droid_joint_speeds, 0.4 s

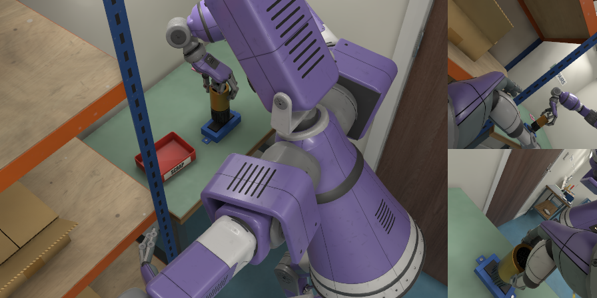R joints 122 45 -112 86 116 -105 -149, 432 -268 155, 0 0 -100, -99 -14 0, 51, tips 15 13 125, 24 79 125, 6 79 125, -11 43 56. L joints 9 113 -67 128 50 76 77, 230 243 230, 4 -100 -3, -100 -4 -8, 96, tips 15 12 123, 21 -106 124, 4 -106 125, -13 -107 122. Torso joints 443. Base. Camera -139 626 1170, 34 -54 -77, -86 -50 -3

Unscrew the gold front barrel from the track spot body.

[0.00, -0.01, 0.00, 0.03, -0.05, -0.03, -0.07, 0.62, 0.000, 0.000, 0.000, 0.000, 0.000, 0.000, 0.000, 0.000, 0.000, 0.000, 0.000, 0.000, 0.00, 0.00, 0.00, 0.00, 0.00, 0.00, 0.00, 0.00, 0.000, 0.000, 0.000, 0.000, 0.000, 0.000, 0.000, 0.000, 0.000, 0.000, 0.000, 0.000, 0.000, 0.000, 0.000, 0.000]
